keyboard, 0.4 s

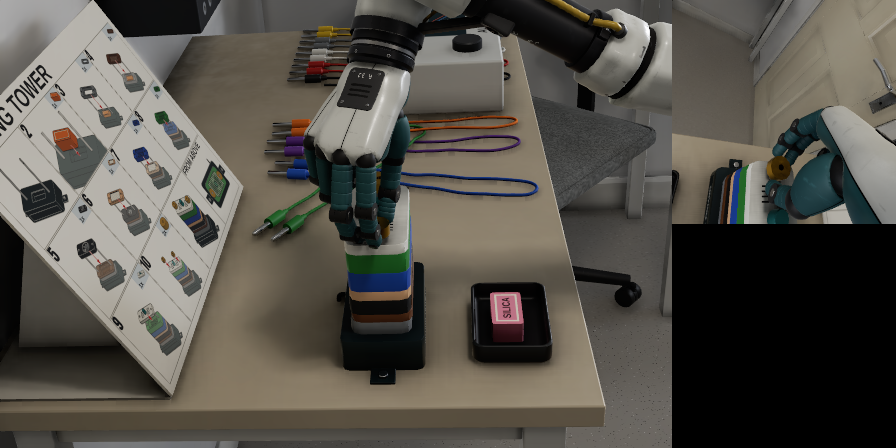R 1 440 772, 0 100 1, -49 1 -87, 24, tips 15 29 124, 24 68 125, 7 67 125, -10 40 66, -21 39 59. Base. Camera 1441, -4 50 87, 100 8 0

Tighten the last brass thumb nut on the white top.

> s1 e47 x20 thumb 1 15 -4 index -1 -7 -2 middle -1 -7 -2 ring 0 0 -5 little 0 0 -3
